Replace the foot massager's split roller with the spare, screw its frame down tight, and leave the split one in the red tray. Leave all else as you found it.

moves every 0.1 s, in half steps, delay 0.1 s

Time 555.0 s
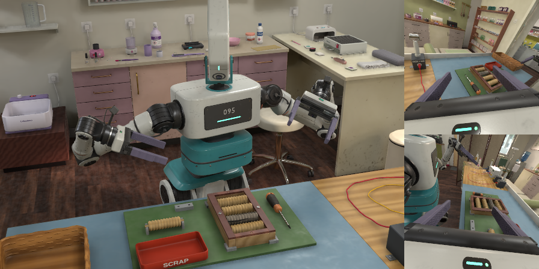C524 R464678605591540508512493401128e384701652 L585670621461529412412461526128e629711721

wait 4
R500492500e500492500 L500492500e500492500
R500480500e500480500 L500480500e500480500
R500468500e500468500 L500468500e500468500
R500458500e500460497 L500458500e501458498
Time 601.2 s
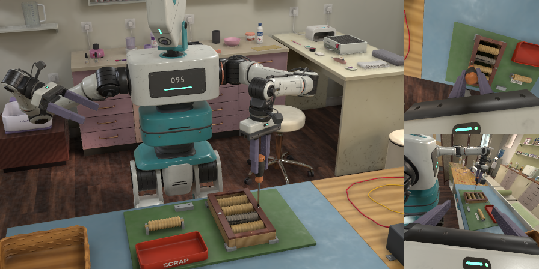C524 R405644609591540487489493401128e339666674 L539682579500600500425500434030e583631638

L500508500500394500500e500498500
L500508500500394500500e500498500
L500508500500394500500e500498500
L500508500500394500500e500500500
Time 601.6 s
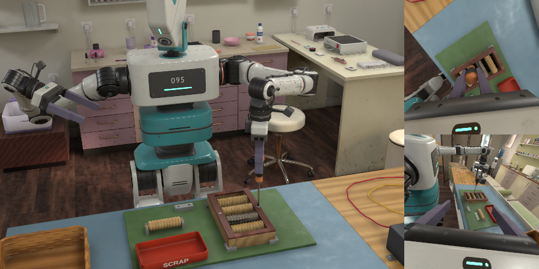C524 R405644609591540487489493401128e339666674 L539682579500600500494500400030e583631638

L500508500500394500500e500500500
L501508498500394500500e500500500
L501508498500394500500e500498500
L501508498500394500500
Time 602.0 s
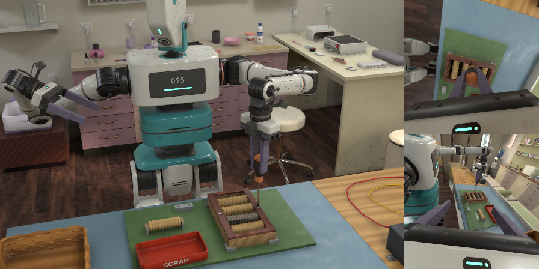C524 R405644609591540487489493401128e339666674 L539682579500600500567500426030e583630638

L501508498500396500500
L501508498500396500500
L500508500500394500500
L500508500498394499500e502500501
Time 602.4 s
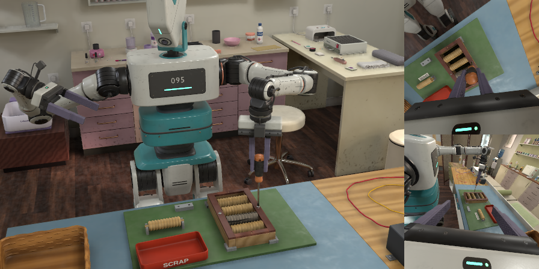C524 R405644609591540487489493401128e339666674 L539682579500600500599500485030e583630638

L501508498500394500500e504496505
L502508497500394500500e504496505
L501508498500394500500
L501508498500394500500
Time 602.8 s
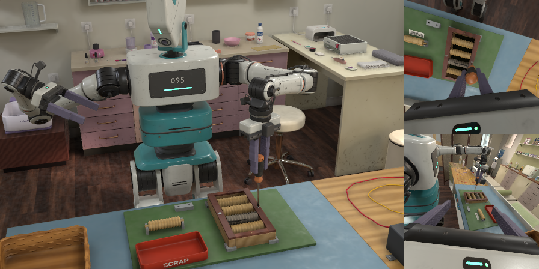C524 R405643609591540487489493401128e339666674 L539682579500600500573500568030e583629638

L503508500500394500500
L503508500498394499500e502500501
L502508501498394499500e504494505
L503508500500394500500
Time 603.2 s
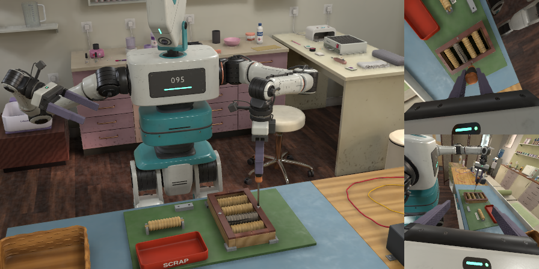C524 R405644609591540487489493401128e339666674 L539682579500600500513500599030e583629638

L503508500500402500500
L503508500500440500500
L500508500500478500500
hold
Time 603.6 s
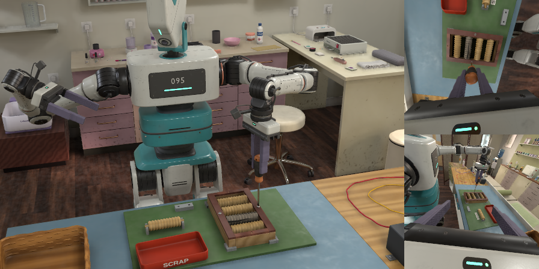C524 R405644609591540487489493401128e338666674 L539682579500600500450500586030e583629638

hold
L501498498500506500500
L500490500500518500500
L500490500498552499500
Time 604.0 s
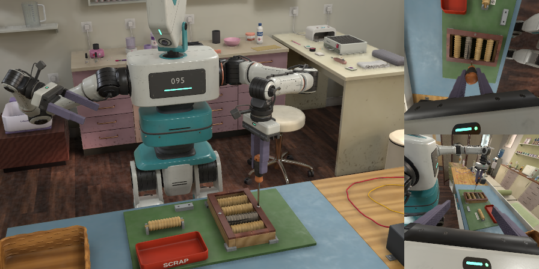C524 R405644609591540487489493401128e338666674 L539682579500600500453500588030e583628638

L500496500498590499500e500496500
L500500500501606498500
L500500500501608498500
L497500500500608500500
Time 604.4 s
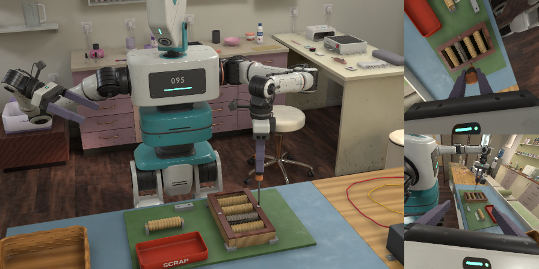C524 R405644609591540487489493401128e338666674 L539681579501600500518500598030e583628638

L499498502502608501500e500500500
L502500501501608498500
L500500500500608500500
L499500502500608500500
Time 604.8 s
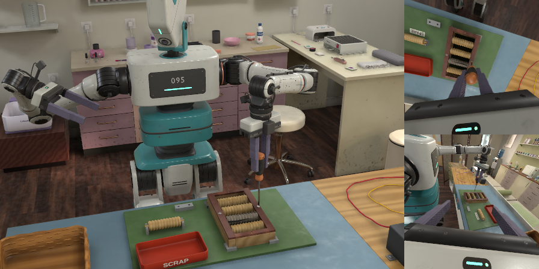C524 R405644609591540487489493401128e339666674 L539681579500600500585500553030e583629638

L500500500500608500500e500498500
L500500500500608500500
L499500502500608500500
L499500502500608500500
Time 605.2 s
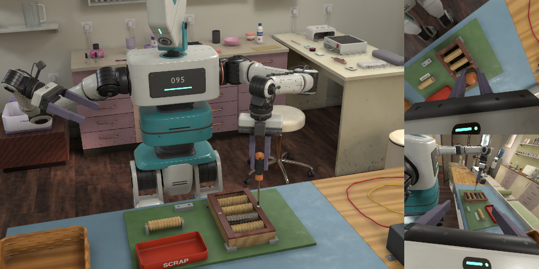C524 R405644609591540487489493401128e339666674 L539681579500600500596500473030e583629638

L500500500498608499500
L503500500498608499500e500498500
L502500501501608498500
L500498500500608500500
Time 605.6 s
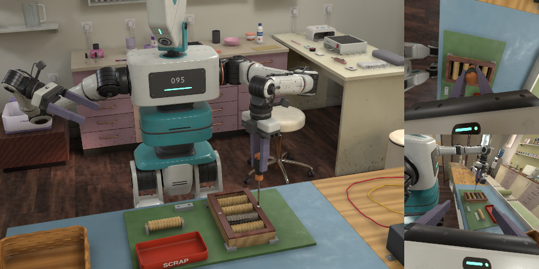C524 R405644609591540487489493401128e339666674 L539681579500600500545500411030e583630638

L500500500500608500500e500498500
L503500500500608500500
L501500498500608500500
L500500500500608500500
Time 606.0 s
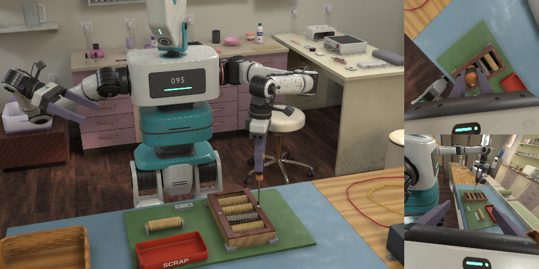C524 R405644609591540487489493401128e338666674 L539681579500600500464500407030e583630638

L500500500498602499500
L500510500500576500500e502502501
L500518500500538500500e502502501
L500514500500476500500e502504501
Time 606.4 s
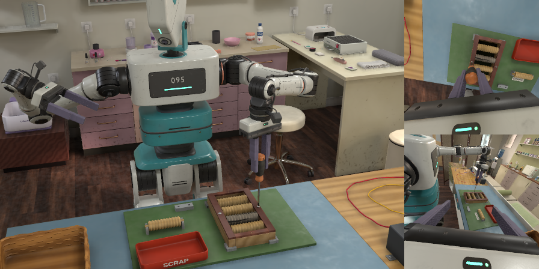C524 R405643609591540487489493401128e339665674 L539682579500600500415500447030e583631637

L502508501500422500500e502504501
L502508501500400500500e500498500
L500508500500394500500
L500508500500394500500
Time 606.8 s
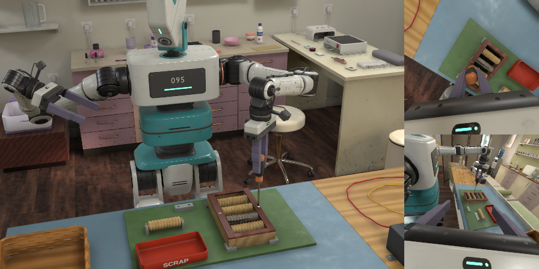C524 R405644609591540487489493401128e339666674 L539682579500600500456500410030e583631638

L500508500500394500500
L500508500500394500500
L500508500500394500500e500496500
L501508498500394500500
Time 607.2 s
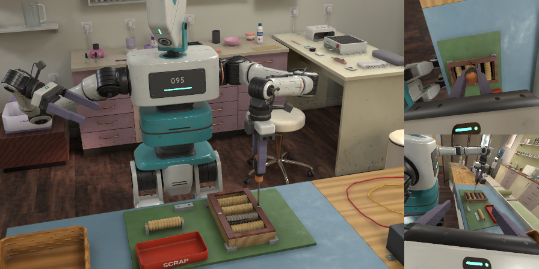C524 R405644609591540487489493401128e338666674 L539682579500600500533500406030e583632638

L501508498500394500500
L501508498500394500500
L501508498500396500500e500500500
L501508498500396500500e500498500
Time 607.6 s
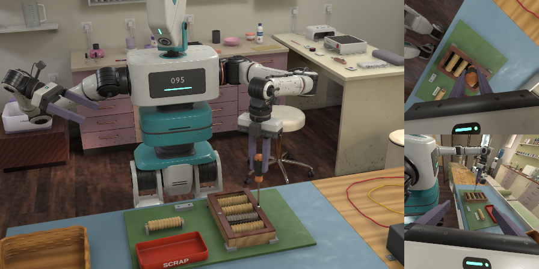C524 R405644609591540487489493401128e339666674 L539682579500600500590500457030e583631638

L501508498500394500500e500498500
L501508498500394500500e500498500
L501508498500394500500
L501508498500394500500
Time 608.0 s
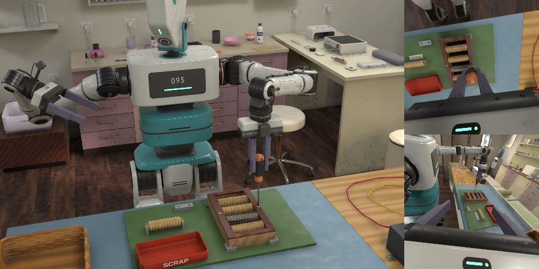C524 R405644609591540487489493401128e339666674 L539682579500600500594500534030e583630638

L501508498500394500500
L501508498500394500500
L503508500500394500500e502498501
L503508500498394499500e505494506
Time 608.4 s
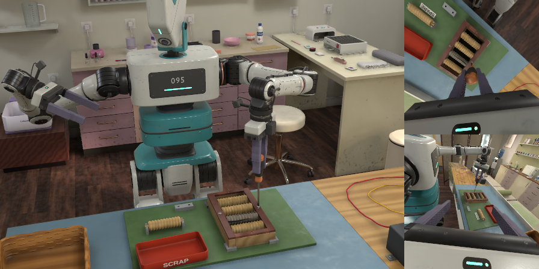C524 R405644609591540487489493401128e338666674 L539682579500600500550500587030e582630637

L502508501498394499500e502498501
L503508500500394500500e500498500
L503508500500402500500
L503508500500438500500
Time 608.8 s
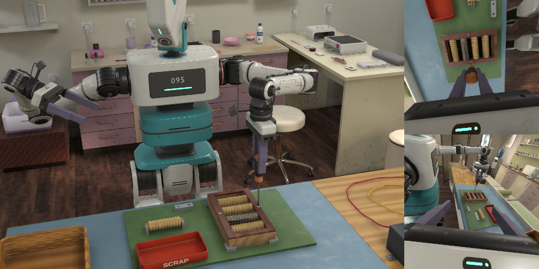C524 R405644609591540487489493401128e339666674 L539682579500600500465500594030e583629638

hold
hold
hold
hold
L500498500500504500500
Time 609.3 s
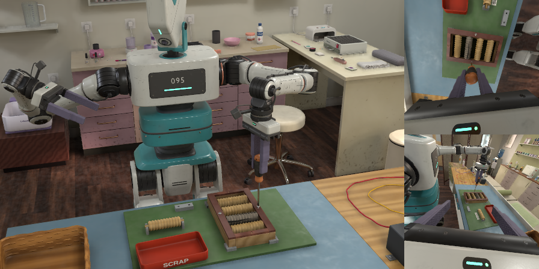C524 R405644609591540487489493401128e338666674 L539682579500600500449500586030e583629638

L500490500500518500500
L500490500500554500500
L498494499498590499500
L500500500500604497500
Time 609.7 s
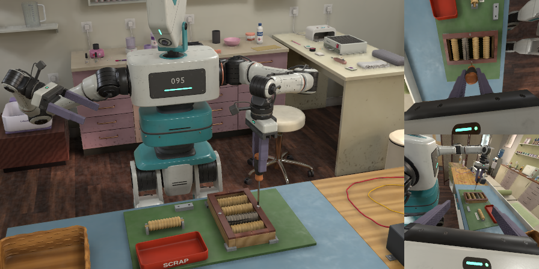C524 R405644609591540487489493401128e338666674 L539681579500600500477500597030e583629638

L500500500501608498500e498498499
L498500499502608501500
L497498500500608500500
L499500502500608500500
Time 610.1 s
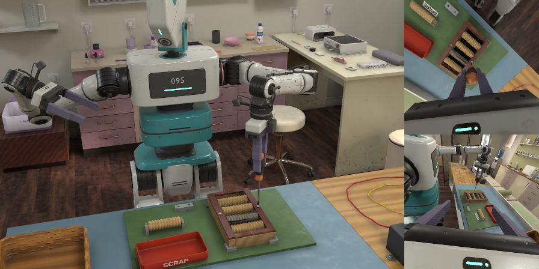C524 R405644609591540487489493401128e338666674 L539681579500600500556500583030e582629638

L500500500500608500500e500498500
L500500500500608500500
L500500503500608500500
L500500503500608500500
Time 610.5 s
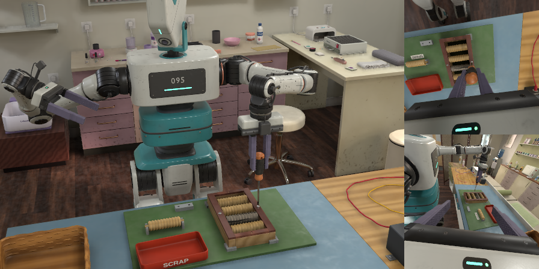C524 R405644609591540487489493401128e338666674 L539680579500600500599500515030e582630638

L500500500498608499500e500498500
L500500500498608499500
L502500501501608498500
L502500501501608498500
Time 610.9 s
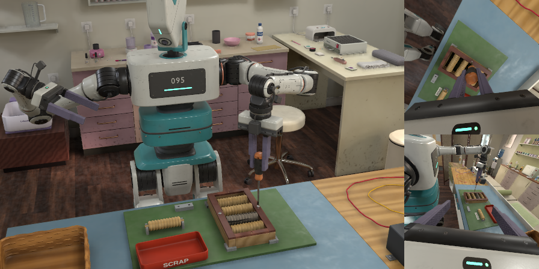C524 R405644609591540487489493401128e339666674 L539680579500600500583500445030e583630638

L500500500500608500500e500498500
L500500500500608500500
L503500500500608500500
L501500498500608500500
